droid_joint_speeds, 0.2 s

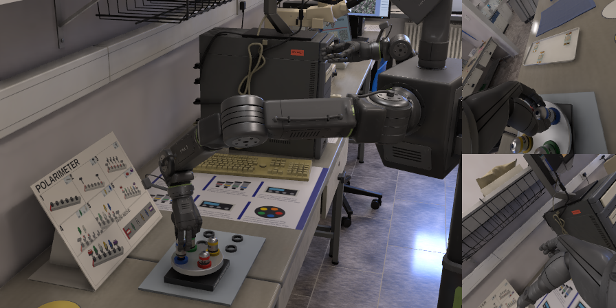R joints 6 43 33 139 70 -68 91, 442 -272 471, 48 86 -15, 87 -49 -6, 81, tips 13 -10 103, 18 89 104, 3 90 105, -11 90 102, -24 88 86. L joints 97 48 -134 75 101 -80 169, 487 413 111, 16 -11 -98, 82 -54 19, 20, tips 13 -23 104, 20 -55 105, 6 -56 105, -8 -36 47, -18 -35 42. Torso joints 779. Base. Camera -402 1450 871, 54 -76 -36, -81 -58 0

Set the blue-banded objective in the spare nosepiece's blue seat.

[0.00, 0.00, -0.01, 0.00, 0.00, 0.00, 0.00, 0.00, 0.000, 0.000, 0.000, 0.000, 0.000, 0.000, 0.000, 0.000, 0.000, 0.000, 0.000, 0.000, 0.000, 0.000, 0.000, -0.12, -0.13, 0.02, -0.23, 0.09, -0.09, -0.10, 0.94, 0.000, 0.000, 0.000, 0.000, 0.000, 0.000, 0.000, 0.000, 0.000, 0.000, 0.000, 0.000, 0.000, 0.000, 0.000, 0.000, 0.000, 0.000, 0.00]
